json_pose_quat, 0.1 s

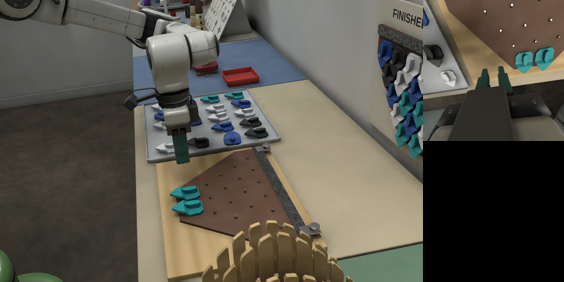R 662 -155 871, 0 0 -100, -1 -100 0, 23. Base. Camera 627 -958 1334, 11 87 -48, 98 -18 -10
{"arm": {"position": [0.662, -0.155, 0.871], "rotation": [0.001, 1.000, -0.005, 0.001], "gripper": 0.023}, "base": [0.000, 0.000, 0.000]}

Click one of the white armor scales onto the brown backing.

{"arm": {"position": [0.657, -0.088, 0.870], "rotation": [-0.001, 1.000, -0.010, 0.000]}}
